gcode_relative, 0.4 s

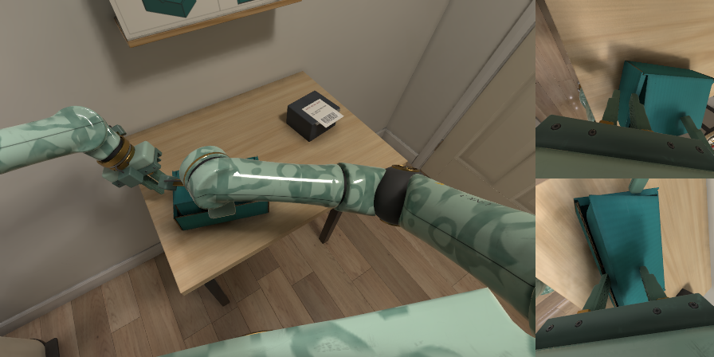R 438 32 98, 44 2 -90, 90 4 44, 51. L 495 169 74, -4 -39 -92, 2 -92 39, 18. Base. Head -10 55. Camera 116 -13 596, 56 -10 -82, -18 -98 0

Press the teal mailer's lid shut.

T1 G91 G1 X-11.4 Y0.0 Z4.3 A-0.4 B10.4 C0.3 S49.2
T2 G91 G1 X0.0 Y0.0 Z0.0 A0.0 B0.0 C0.0 S15.9
